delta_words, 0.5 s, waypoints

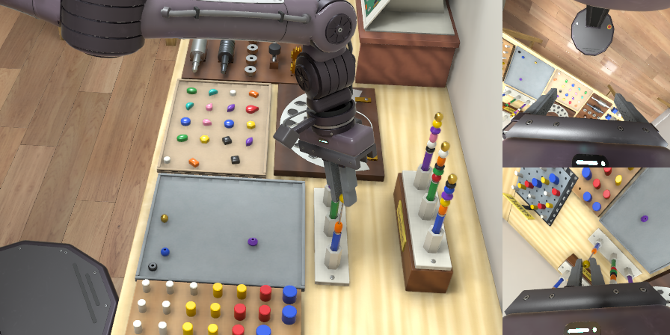R 156 753 731, 21 95 -23, -67 31 68, 14. L -277 509 1105, 0 100 0, -42 0 91, 110. Base. Camera 922, 1 69 72, 100 -2 0

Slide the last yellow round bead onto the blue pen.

R down 12 tipaway 0 close 4 L right 0 tipaway 0 B500500500
